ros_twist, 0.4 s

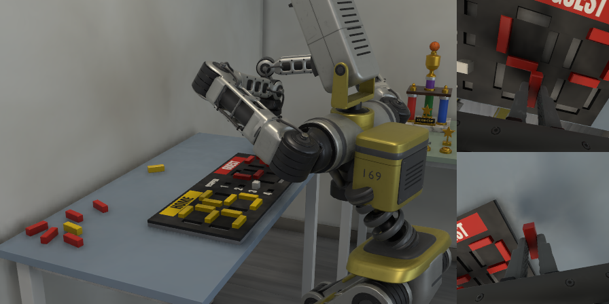R 509 -261 104, 0 0 -100, 15 -99 0, 15. L 357 -88 75, 0 0 -100, 35 -94 0, 15. Base. Camera -569 1116 592, 64 -70 -31, -74 -67 0

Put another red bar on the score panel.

right_twist: {linear: {x: 0.003, y: 0.003, z: 0.000}, angular: {x: 0.00, y: 0.00, z: 0.00}}
right_gripper: {position: 0.000}
left_twist: {linear: {x: 0.000, y: 0.000, z: 0.000}, angular: {x: 0.00, y: 0.00, z: 0.00}}
left_gripper: {position: 0.000}
cmd_vel: {linear: {x: 0.000, y: 0.000}, angular: {z: -0.107}}
